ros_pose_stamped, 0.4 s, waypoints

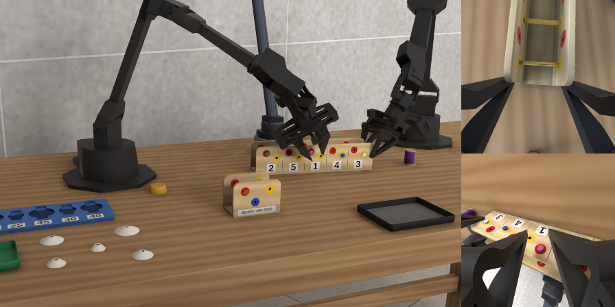R 242 -20 59, -29 51 -81, -23 -86 -46, 28. L 222 156 41, -10 -48 -87, -97 23 -1, 60. Camera 1323 -754 404, -87 41 -26, 43 90 1
right_pose: {position: {x: 0.2422, y: -0.0196, z: 0.0593}, orientation: {x: -0.949, y: 0.074, z: 0.171, w: 0.254}}
right_gripper: {position: 0.0278}
left_pose: {position: {x: 0.2225, y: 0.1563, z: 0.0407}, orientation: {x: 0.598, y: -0.761, z: 0.161, w: 0.195}}
left_gripper: {position: 0.0598}

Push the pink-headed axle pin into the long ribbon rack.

right_pose: {position: {x: 0.2358, y: -0.0195, z: 0.0601}, orientation: {x: -0.949, y: 0.071, z: 0.173, w: 0.254}}
left_pose: {position: {x: 0.2224, y: 0.1565, z: 0.0408}, orientation: {x: 0.598, y: -0.761, z: 0.161, w: 0.194}}
left_gripper: {position: 0.0498}
